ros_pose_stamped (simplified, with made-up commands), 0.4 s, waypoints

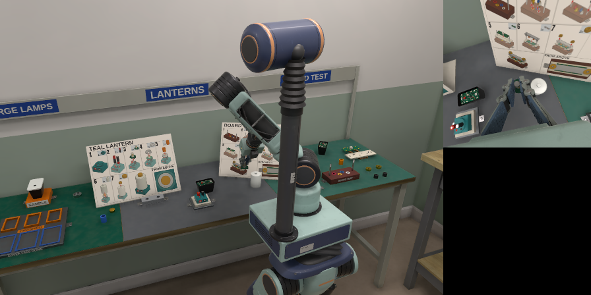R 513 -24 142, 59 -7 -81, -11 -99 1, 13. Base. Camera -801 632 907, 84 -34 -42, -39 -92 -2
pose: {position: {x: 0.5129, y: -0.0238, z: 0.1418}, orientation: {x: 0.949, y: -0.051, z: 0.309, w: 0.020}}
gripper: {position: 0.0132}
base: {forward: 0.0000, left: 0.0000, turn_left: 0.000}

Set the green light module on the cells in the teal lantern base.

pose: {position: {x: 0.4935, y: 0.1255, z: 0.1425}, orientation: {x: 0.950, y: 0.032, z: 0.310, w: -0.010}}
gripper: {position: 0.0086}
